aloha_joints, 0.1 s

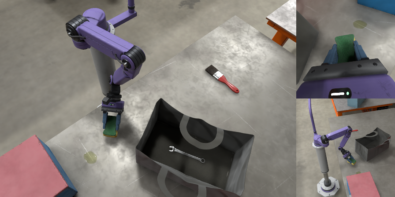R joints 56 -66 77 135 -136 72 27, 360 -206 66, 53 -58 -61, -73 -68 1, 49. Camera 774 -363 1045, -37 34 -86, 65 76 2
[0.970, -1.146, 1.337, 2.353, -2.366, 1.263, 0.464, 0.52]

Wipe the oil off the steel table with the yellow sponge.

[0.979, -0.886, 1.346, 2.309, -2.519, 1.315, 0.354, 0.50]
